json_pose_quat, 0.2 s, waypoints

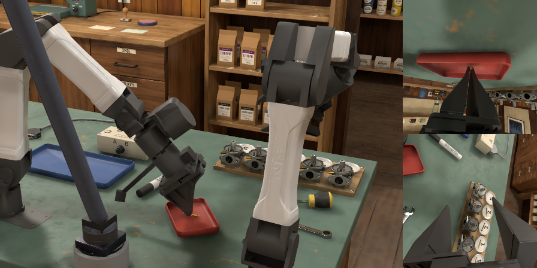R 401 -146 198, 13 72 -68, 69 43 58, 75. L 222 -54 19, 25 -57 -78, 93 38 2, 3. Camera -704 -583 627, 82 44 -38, 47 -88 1
{"right": {"position": [0.401, -0.146, 0.198], "rotation": [0.090, -0.368, -0.841, -0.387], "gripper": 0.075}, "left": {"position": [0.222, -0.054, 0.019], "rotation": [0.280, 0.530, 0.781, -0.175], "gripper": 0.003}}

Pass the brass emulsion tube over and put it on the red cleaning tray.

{"left": {"position": [0.222, -0.055, 0.019], "rotation": [0.281, 0.529, 0.781, -0.177], "gripper": 0.000}}
